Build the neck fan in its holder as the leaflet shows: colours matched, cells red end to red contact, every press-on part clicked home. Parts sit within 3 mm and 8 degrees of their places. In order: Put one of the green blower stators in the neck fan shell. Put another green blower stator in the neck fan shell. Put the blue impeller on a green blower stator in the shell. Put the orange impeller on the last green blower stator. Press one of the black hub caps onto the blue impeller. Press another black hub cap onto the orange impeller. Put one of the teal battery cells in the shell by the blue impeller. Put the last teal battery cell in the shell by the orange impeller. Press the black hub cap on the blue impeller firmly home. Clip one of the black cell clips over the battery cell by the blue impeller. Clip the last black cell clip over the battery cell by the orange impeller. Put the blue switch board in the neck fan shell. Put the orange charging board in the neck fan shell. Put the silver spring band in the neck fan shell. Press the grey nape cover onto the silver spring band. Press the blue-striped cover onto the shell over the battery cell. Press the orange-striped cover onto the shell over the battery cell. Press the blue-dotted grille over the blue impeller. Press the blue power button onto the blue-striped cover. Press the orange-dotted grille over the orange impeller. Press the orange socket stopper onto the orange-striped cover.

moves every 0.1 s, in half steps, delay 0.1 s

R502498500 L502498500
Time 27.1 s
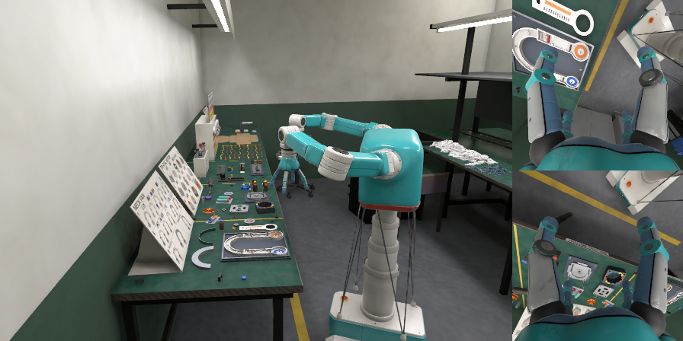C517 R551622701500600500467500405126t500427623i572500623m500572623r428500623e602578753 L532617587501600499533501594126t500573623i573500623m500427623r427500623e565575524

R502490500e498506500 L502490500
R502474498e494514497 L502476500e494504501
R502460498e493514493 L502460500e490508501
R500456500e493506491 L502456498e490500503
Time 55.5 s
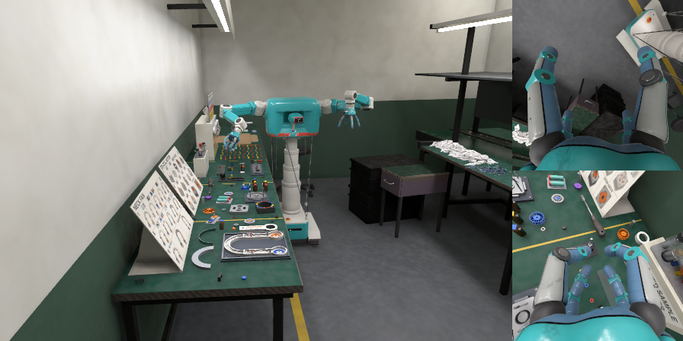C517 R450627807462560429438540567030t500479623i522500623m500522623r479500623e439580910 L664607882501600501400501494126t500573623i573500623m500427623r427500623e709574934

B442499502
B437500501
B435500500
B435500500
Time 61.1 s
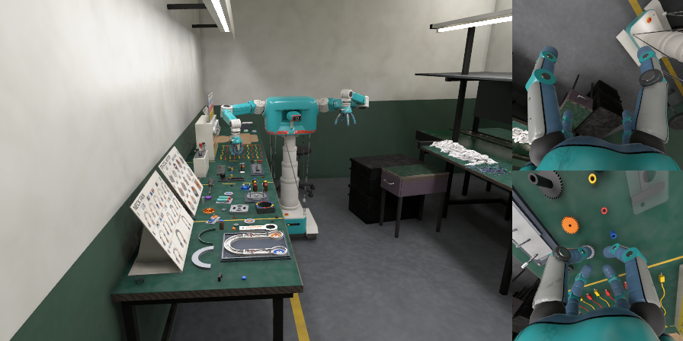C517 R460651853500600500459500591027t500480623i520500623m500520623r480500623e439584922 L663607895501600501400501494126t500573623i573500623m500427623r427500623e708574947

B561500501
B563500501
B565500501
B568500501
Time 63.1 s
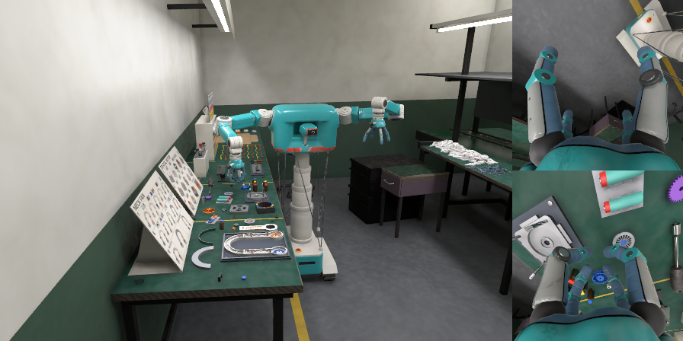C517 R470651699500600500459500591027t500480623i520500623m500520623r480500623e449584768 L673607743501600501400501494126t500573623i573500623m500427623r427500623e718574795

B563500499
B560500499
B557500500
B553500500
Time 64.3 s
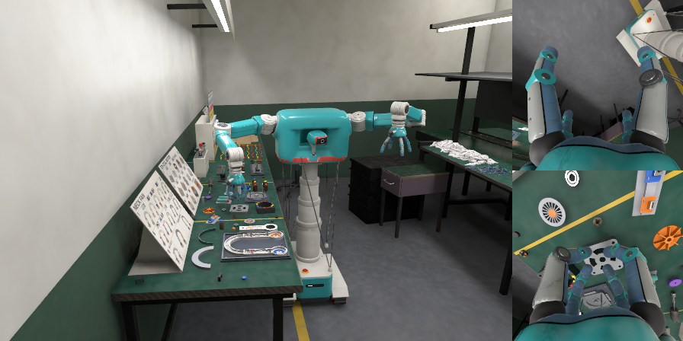C517 R474651640500600500459500591027t500480623i520500623m500520623r480500623e452584709 L677607683501600501400501494126t500573623i573500623m500427623r427500623e721574735

B516500501
B512500501
B507500501
hold
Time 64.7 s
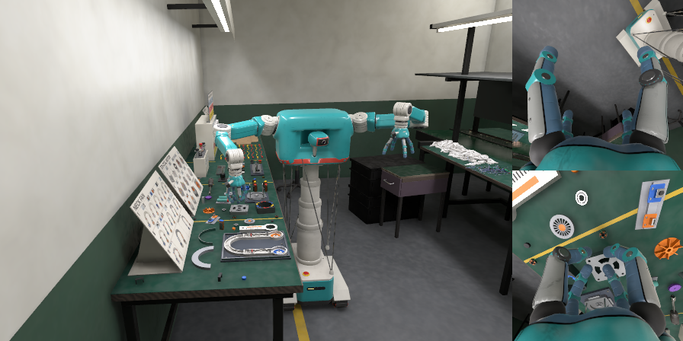C517 R474652634500600500459500591027t500480623i520500623m500520623r480500623e453584704 L677607677501600501400501494126t500573623i573500623m500427623r427500623e722574730

hold
R498500502500494500500 B500500500
R494508499500488500500
R488516497500480500500
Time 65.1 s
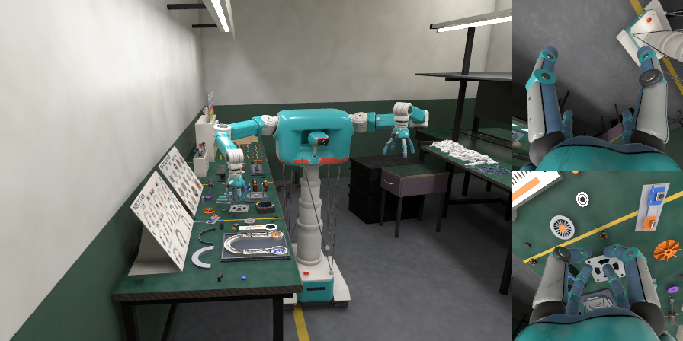C517 R473652634500600500455500589027t500480623i520500623m500520623r480500623e453584703 L677607677501600501400501494126t500573623i573500623m500427623r427500623e722574730

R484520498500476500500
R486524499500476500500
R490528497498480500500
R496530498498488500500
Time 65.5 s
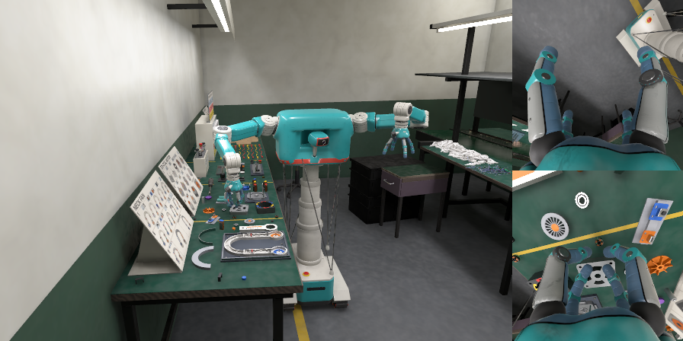C517 R471658633500600500441500581027t500480623i520500623m500520623r480500623e454587703 L677607677501600501400501494126t500573623i573500623m500427623r427500623e722574730

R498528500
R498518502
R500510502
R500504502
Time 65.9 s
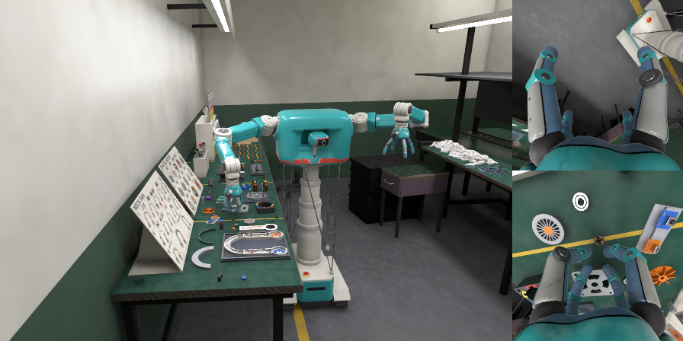C517 R470663633500600500439500579027t500480623i520500623m500520623r480500623e454589702 L677607677501600501400501494126t500573623i573500623m500427623r427500623e722574730

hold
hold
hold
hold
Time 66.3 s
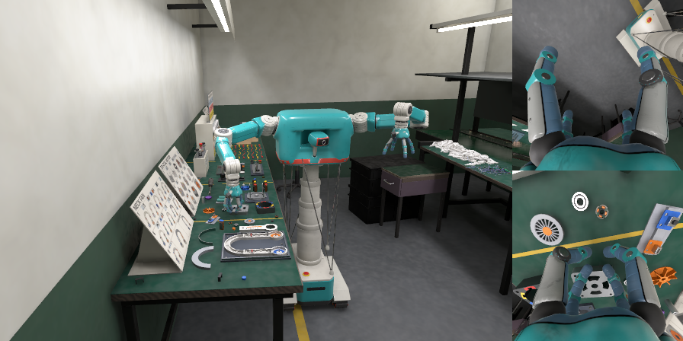C517 R470663633500600499439500580027t500480623i520500623m500520623r480500623e454590702 L677607677501600501400501494126t500573623i573500623m500427623r427500623e722574730

hold
R500476502
R500454502500502500500
R497444506500512500500
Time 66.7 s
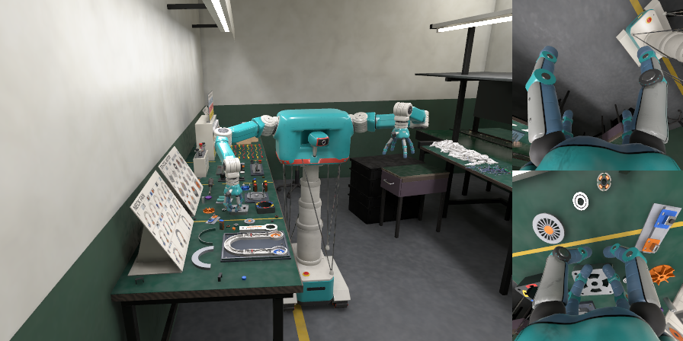C517 R470657634500600499441500581027t500480623i520500623m500520623r480500623e453587703 L677607677501600501400501494126t500573623i573500623m500427623r427500623e722574730

R493446509500528500500
R491464511502544500500
R489484511502558500500
R489496513502564500500
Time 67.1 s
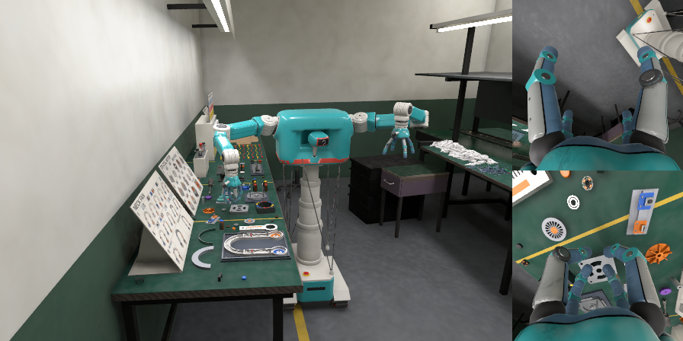C517 R468652635500600500466500594027t500480623i520500623m500520623r480500623e451584705 L677607677501600501400501494126t500573623i573500623m500427623r427500623e722574730

R489496515500562500500
R491496511500550500500
R491498509500538500500
R493498505500524500500
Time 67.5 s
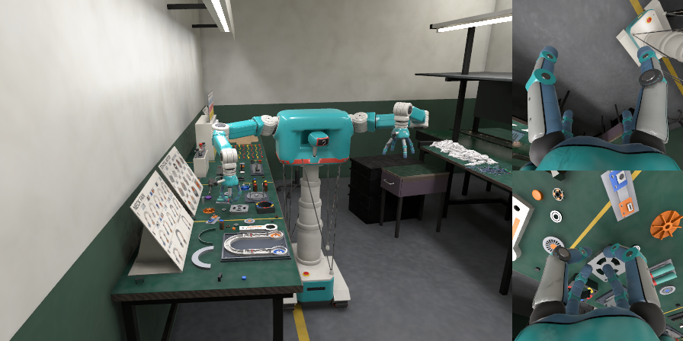C517 R466652637500600500504500600027t500480623i520500623m500520623r480500623e450583707 L677607677501600501400501494126t500573623i573500623m500427623r427500623e722574730

R498498504500512500500
hold
hold
hold
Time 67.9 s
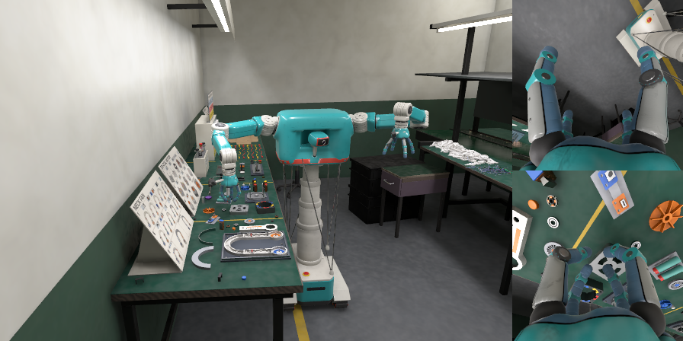C517 R466652638500600500510500600027t500480623i520500623m500520623r480500623e449583708 L677607677501600501400501494126t500573623i573500623m500427623r427500623e722574730

B504500500
B517500500
B530500500
B537500500
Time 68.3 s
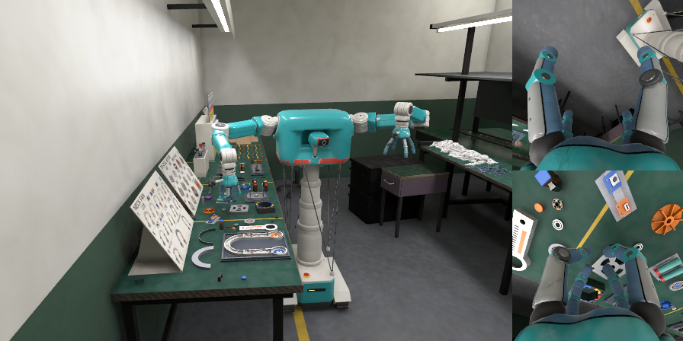C517 R467652629500600500510500600027t500480623i520500623m500520623r480500623e450583701 L678607668501600501400501494126t500573623i573500623m500427623r427500623e722574723

B535500500
B524500500
hold
hold
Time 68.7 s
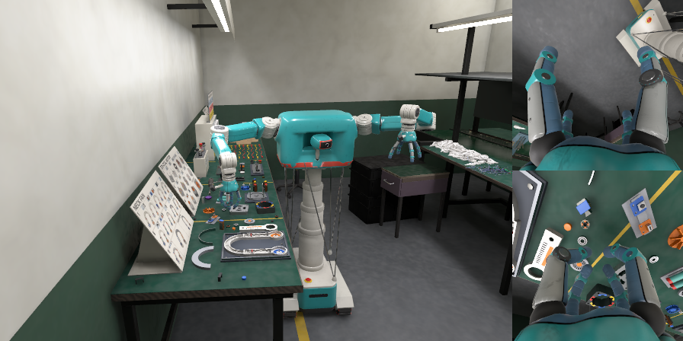C517 R467652620500600501510499600027t500480623i520500623m500520623r480500623e450583691 L678607660501600501400501494126t500573623i573500623m500427623r427500623e723574713

hold
hold
hold
hold
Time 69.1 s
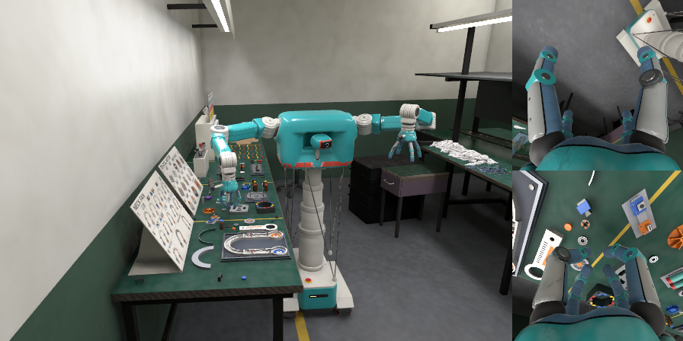C517 R467652620500600500510500600027t500480623i520500623m500520623r480500623e451583690 L678607660501600501400501494126t500573623i573500623m500427623r427500623e723574712

hold
hold
hold
R500508502
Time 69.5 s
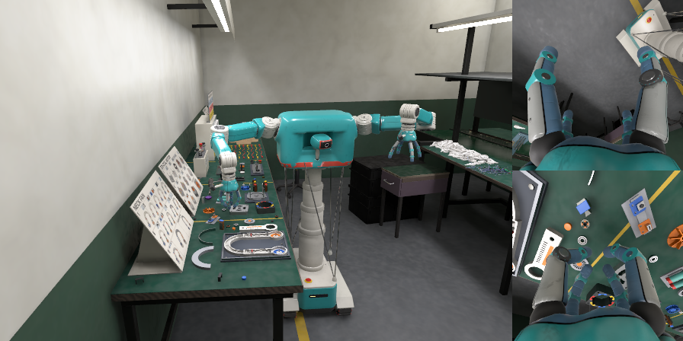C517 R467652620500600500510500600027t500480623i520500623m500520623r480500623e451583690 L678607660501600501400501494126t500573623i573500623m500427623r427500623e723574712

R500520502
R500534502
R500540500
R500536500
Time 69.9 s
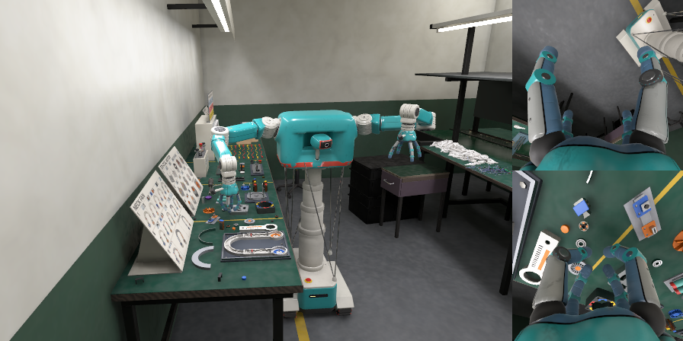C517 R467659621500600500509500600027t500480623i520500623m500520623r480500623e451586690 L678607660501600501400501494126t500573623i573500623m500427623r427500623e723574713

R500526502
R500514502
R500508502
R500504500
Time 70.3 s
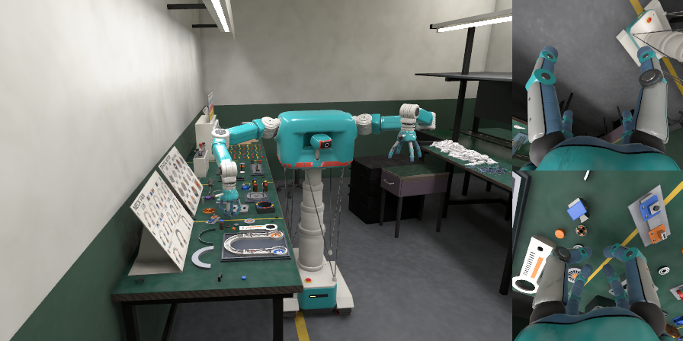C517 R467663621500600500510500600027t500480623i520500623m500520623r480500623e452588689 L678607660501600501400501494126t500573623i573500623m500427623r427500623e723574713

hold
hold
hold
hold
R500494498500506500500
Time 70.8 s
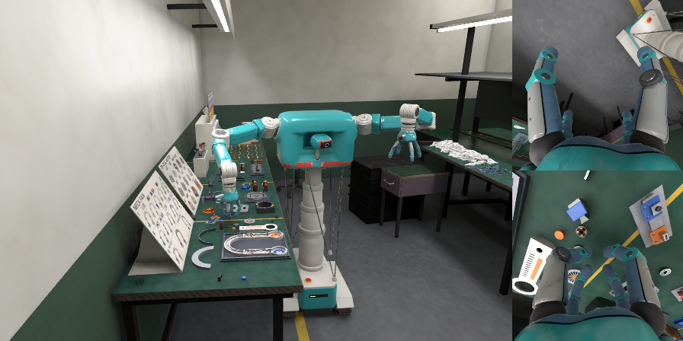C517 R467664621500600500509500600027t500480623i520500623m500520623r480500623e452589689 L678607660501600501400501494126t500573623i573500623m500427623r427500623e723574713

R499492494498514498500
R499490490498522498500
R497488488500526500500
R496488478500522500500
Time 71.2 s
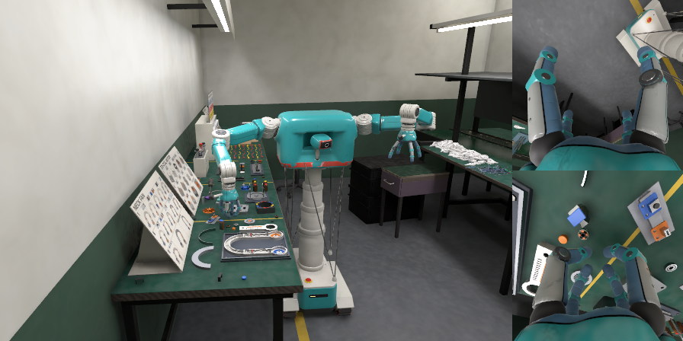C517 R467662618500600500524500597027t500480623i520500623m500520623r480500623e453589688 L678607660501600501400501494126t500573623i573500623m500427623r427500623e723574713

R495490467500512500500
R495494469
R494496477500502500500
R495496485
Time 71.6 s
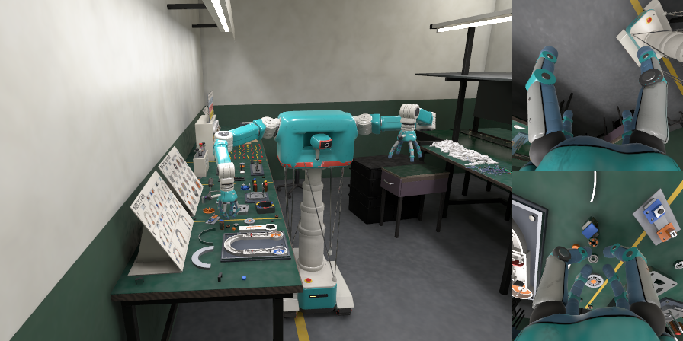C517 R465661612501600500530500596027t500480623i520500623m500520623r480500623e457590683 L678607660501600501400501494126t500573623i573500623m500427623r427500623e723574713

R499496490
hold
hold
R500498500
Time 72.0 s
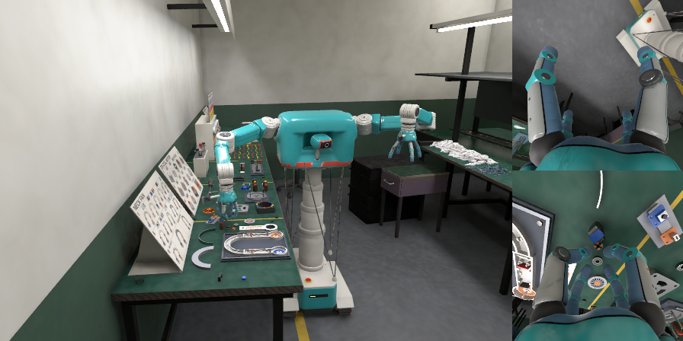C517 R465661611501600500530500595027t500480623i520500623m500520623r480500623e459590682 L678607660501600501400501494126t500573623i573500623m500427623r427500623e723574713

hold
hold
hold
R500504502
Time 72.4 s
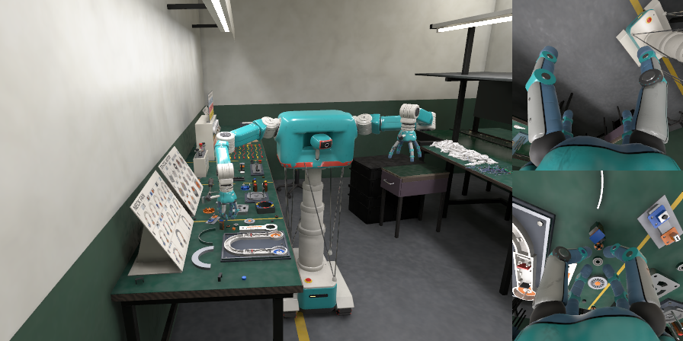C517 R465661611500600500530500595027t500480623i520500623m500520623r480500623e459590682 L678607660501600501400501494126t500573623i573500623m500427623r427500623e723574713

R500514502
R500526504
R498530502498500502500
R498530502
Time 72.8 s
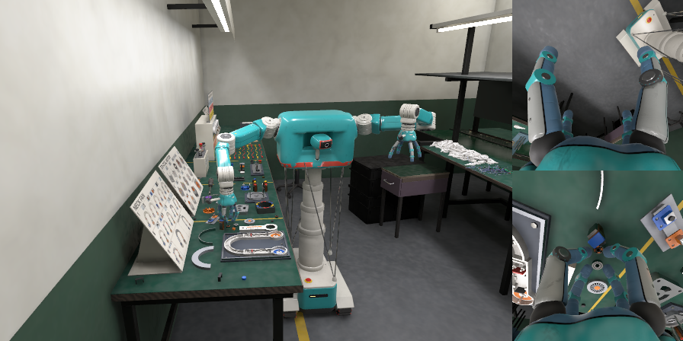C517 R465667611500600500530500596027t500480623i520500623m500520623r480500623e460593681 L678607660501600501400501494126t500573623i573500623m500427623r427500623e723574713

R500528502
R500526502
R500522500
R500516500
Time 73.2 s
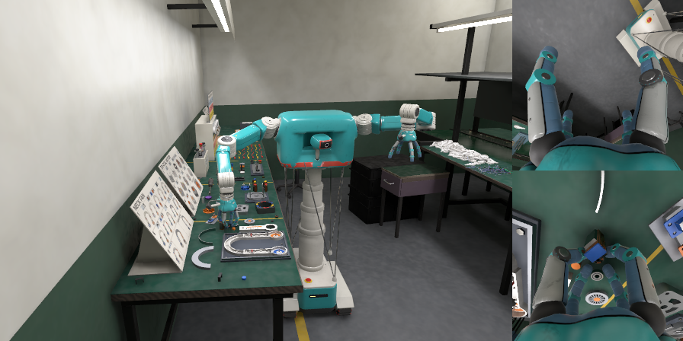C517 R465672611500600499530501595027t500480623i520500623m500520623r480500623e461596681 L678607660501600501400501494126t500573623i573500623m500427623r427500623e723574713

R500510502
R500512502
hold
hold
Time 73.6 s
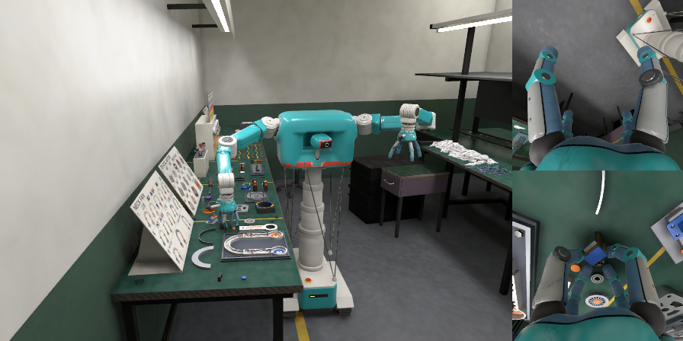C517 R465673611500600499530501595027t500480623i520500623m500520623r480500623e461597680 L678607661501600501400501494126t500573623i573500623m500427623r427500623e723574713

R500504502t500505500i496500500m500496500r504500500
R500498502
R500496502i496500500m500496500r505500500
Rt500505500i496500500m500496500r505500500
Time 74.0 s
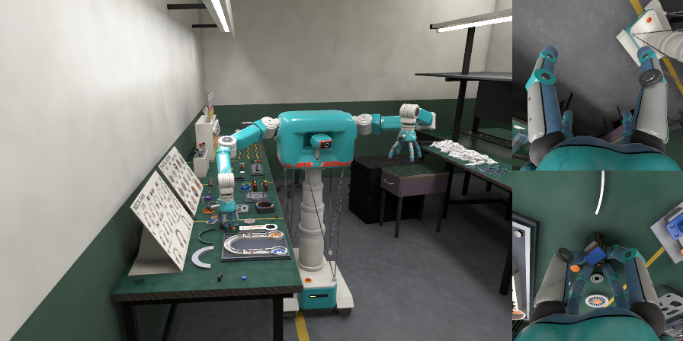C517 R465672611500600500530501596019t500484623i517500623m500517623r483500623e461596681 L678607660501600501400501494126t500573623i573500623m500427623r427500623e723574713

Ri496500500m500496500r505500500
Rt500505500i496500500m500496500r505500500
Rt500500499i495500500m500501500r505500500
Rt500505498i493500497m500493497r507500497
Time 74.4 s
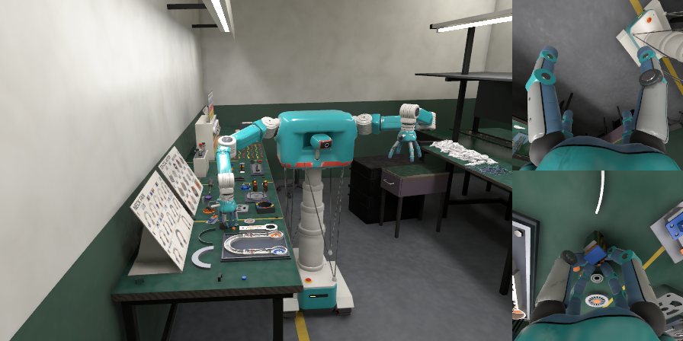C517 R465672611500600499530501596015t500487623i514500624m500516623r487500624e461596681 L678607660501600501400501494126t500573623i573500623m500427623r427500623e723574713

Rt500513493i482500489m500481489r518500489
Rt500520488i473500480m500471481r528500479
Rt500520486i471500478m500471479r529500477
Ri472500479r528500478
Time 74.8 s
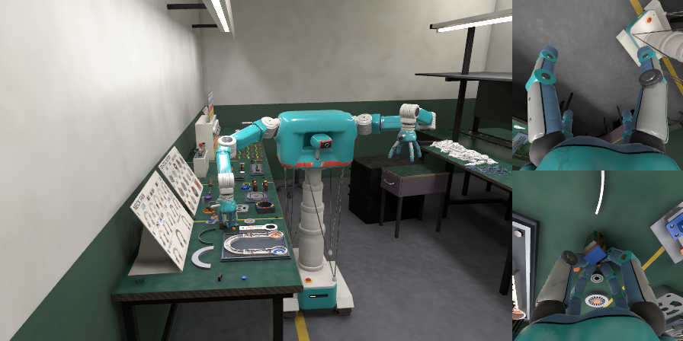C517 R465672611500600499530501596010t500489622i512500622m500513622r489500623e461596681 L678607660501600501400501494126t500573623i573500623m500427623r427500623e723574713

hold
Rt500519487
R500492502
R500484502
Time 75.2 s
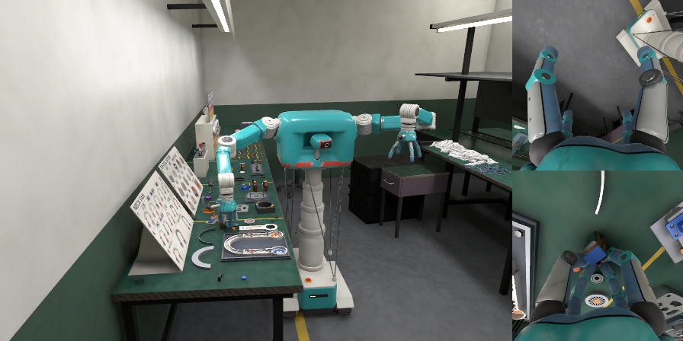C517 R465672611500600499530501596010t500489622i512500622m500513622r489500622e461596681 L678607660501600501400501494126t500573623i573500623m500427623r427500623e723574713

R500472502
R500462502
R500454502
R502454502
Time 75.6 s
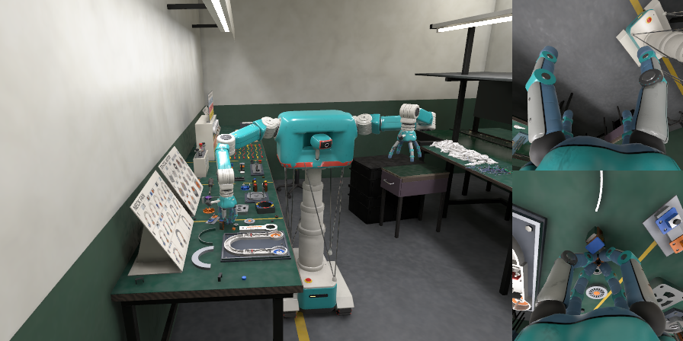C517 R465664611500600499530501595010t500489622i512500622m500513622r489500622e459592682 L678607660501600501400501494126t500573623i573500623m500427623r427500623e723574713

R500462502
R500472500
R500482500
R500490502
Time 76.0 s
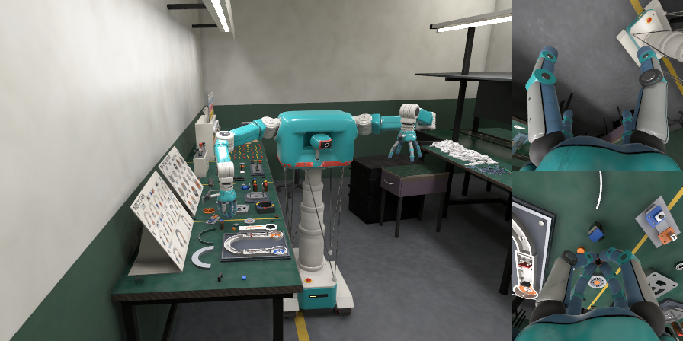C517 R465659611500600499530501595010t500489622i512500622m500513622r489500622e458589682 L678607660501600501400501494126t500573623i573500623m500427623r427500623e723574713

hold
hold
hold
R500478502
R506460503
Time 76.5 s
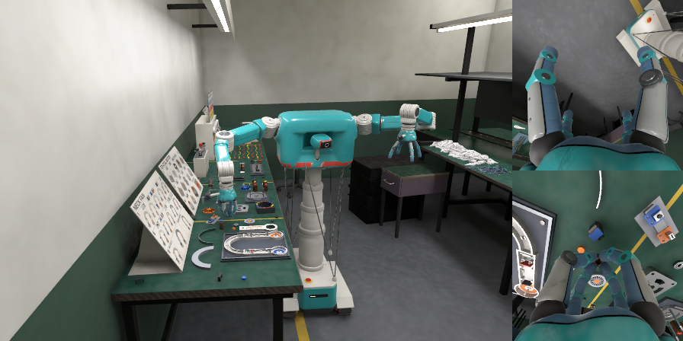C517 R465658611500600499530501595010t500489622i512500622m500513622r489500622e458589683 L678607660501600501400501494126t500573623i573500623m500427623r427500623e723574713

R530456503500508500500
R558464504502518500500
R578478503502526500500
R590490505500528500500
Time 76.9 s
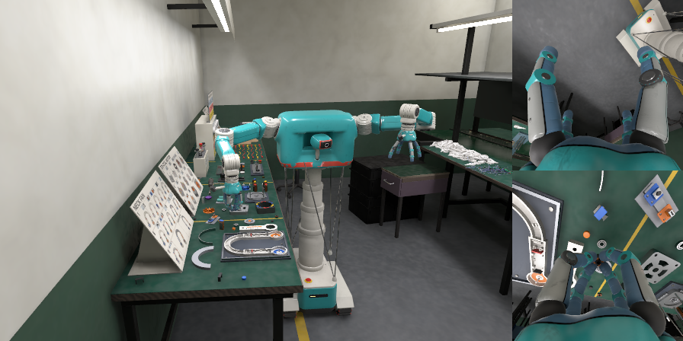C517 R476651611500600500541500591010t500489622i512500622m500513622r489500622e459585681 L678607660501600501400501494126t500573623i573500623m500427623r427500623e723574713

R594498507500530500500
R594498505500530500500
R594498505502530500500
R594498505502530500500
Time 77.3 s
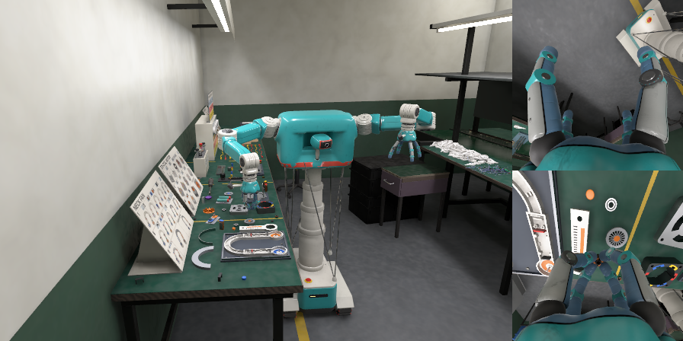C517 R496651612499600500559500580010t500489622i512500622m500513622r489500622e464586677 L678607660501600501400501494126t500573623i573500623m500427623r427500623e723574713

R594496505500530500500
R588498504500528500500
R572498505500524500500
R552498503500518500500
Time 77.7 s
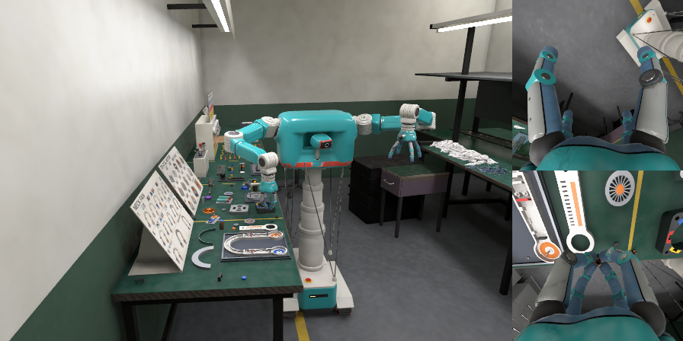C517 R516651612499600500576500565010t500489622i512500622m500513622r489500622e472588671 L678607660501600501400501494126t500573623i573500623m500427623r427500623e723574713

R532496503500510500500
R516496502500504500500
R504496502500502500500
R500498502
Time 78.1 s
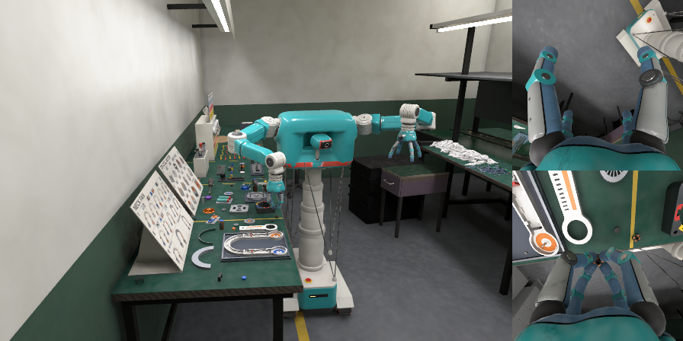C517 R519651612499600501578501563010t500489622i512500622m500513622r489500622e475588669 L678607660501600501400501494126t500573623i573500623m500427623r427500623e723574713

hold
hold
B501500500
B507500500
Rt500518488i472501479r528501479 B519500500
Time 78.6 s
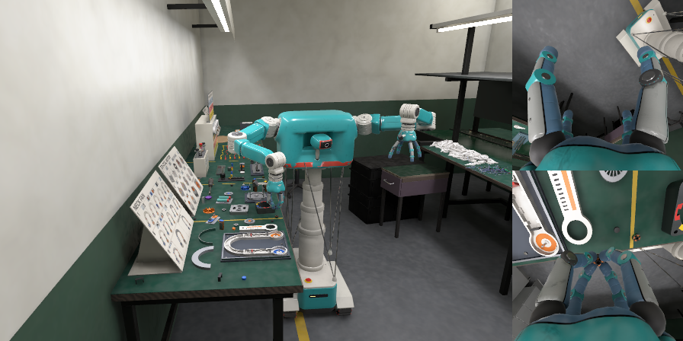C517 R519650612499600500578501563010t500489622i512500622m500513622r489500622e475588668 L678607660501600501400501494126t500573623i573500623m500427623r427500623e723574711

B531500500
B542500501
B552500501
B559500501
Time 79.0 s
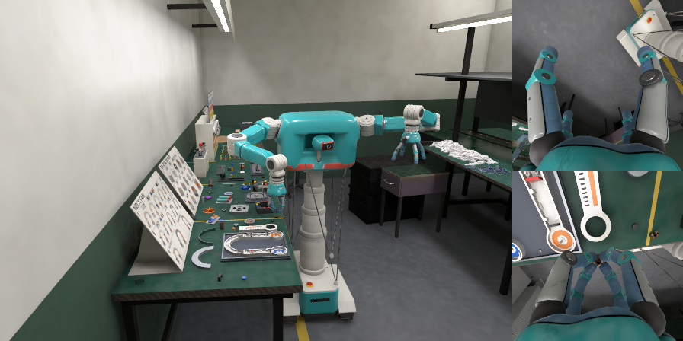C517 R520650597499600500578501563010t500489622i512500622m500513622r489500622e476588651 L679607645501600501400501494126t500573623i573500623m500427623r427500623e724574694

B562500501
B563500502
B560500502
B554500502
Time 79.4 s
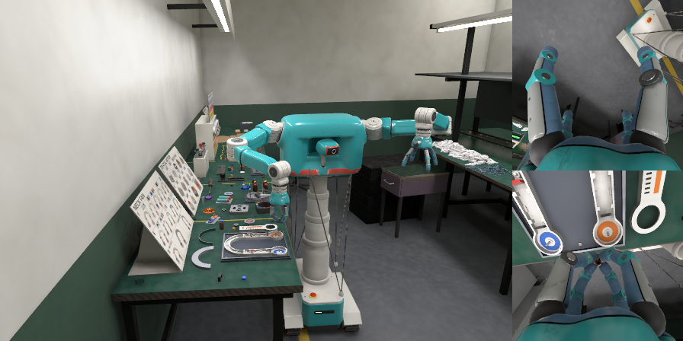C517 R522651570499600501578500563010t500489622i512500622m500513622r489500622e478588624 L681607618501600501400501494126t500573623i573500623m500427623r427500623e726574668

B546500501
B536500501
B523501500
hold
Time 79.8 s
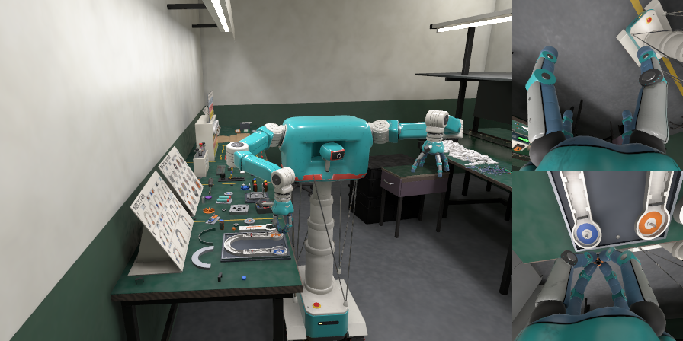C517 R524651552499600501578500563010t500489622i512500622m500513622r489500622e479588608 L682607601501600501400501493126t500573623i573500623m500427623r427500623e727574653

hold
hold
hold
hold
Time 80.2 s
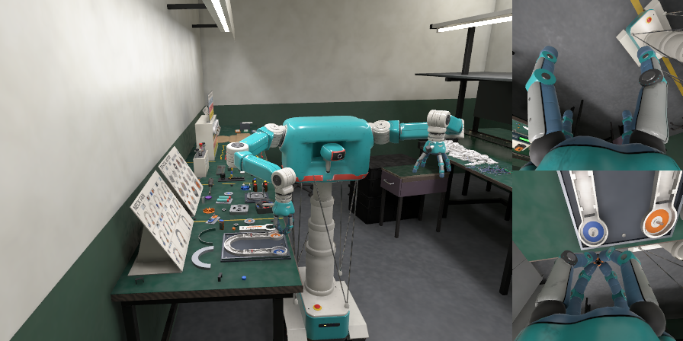C517 R524651551499600501577500563010t500489622i512500622m500513622r489500622e479588608 L683607600501600501400501493126t500573623i573500623m500427623r427500623e727574653

hold
hold
hold
hold
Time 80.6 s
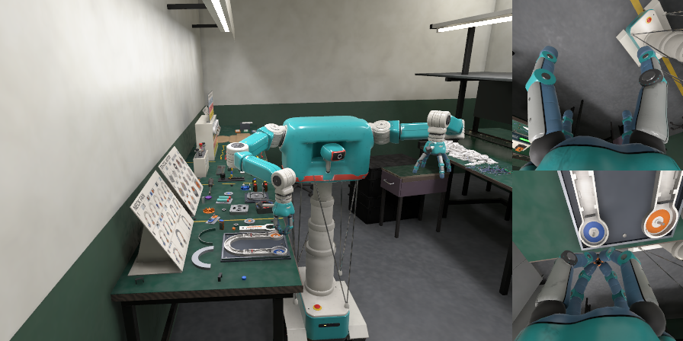C517 R524651551499600500578500563010t500489622i512500622m500513622r489500622e479588608 L682607600501600501400501493126t500573623i573500623m500427623r427500623e727574653

R494508499i472501479r528501479 B500500500
R486518499498502500500i472501479r528501479
R480534496t500518489i472501479r528501479
R480544494498502500500i472501479r528501479
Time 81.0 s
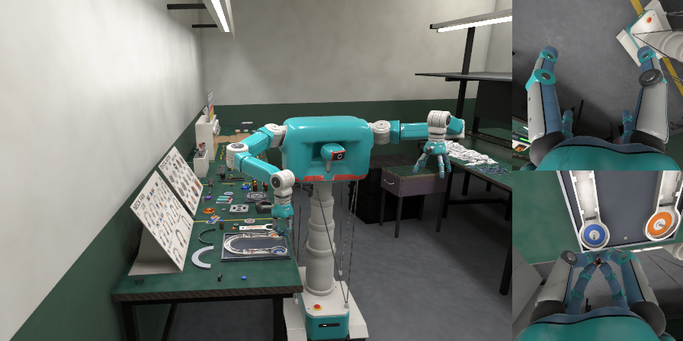C517 R522654551499600500578501563010t500489622i512500622m500513622r489500622e478590609 L682607600501600501400501493126t500573623i573500623m500427623r427500623e727574652

R488540497i472501478r528501478
R496528500t500518488i472501478r528501478
R500518502i472501479r528501479
R500510500500502500500i472501479r528501479
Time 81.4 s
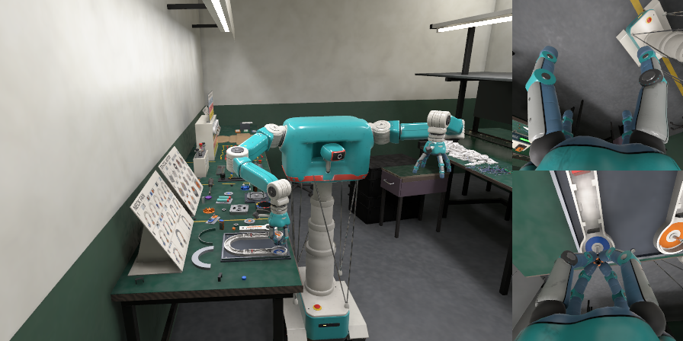C517 R520662550499600499578501562010t500489622i512500622m500513622r489500622e479594609 L682607600501600501400501493126t500573623i573500623m500427623r427500623e727574652

R498504500i472501479r528501479
Ri472501479r528501478
R500498502i472501479r528501478
Ri472501479r528501478
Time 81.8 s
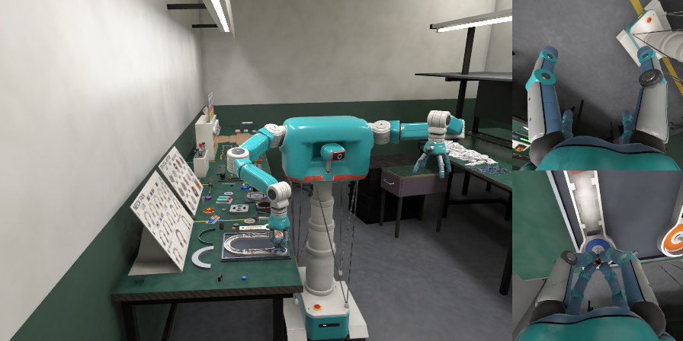C517 R520663550499600500579501562010t500489622i512500622m500513622r489500622e479594609 L682607600501600501400501493126t500573623i573500623m500427623r427500623e727574652

Ri472501479r528501479
Ri472501479r528501478
Ri472501479r528501478
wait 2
R502498502
R502500502
R502504502
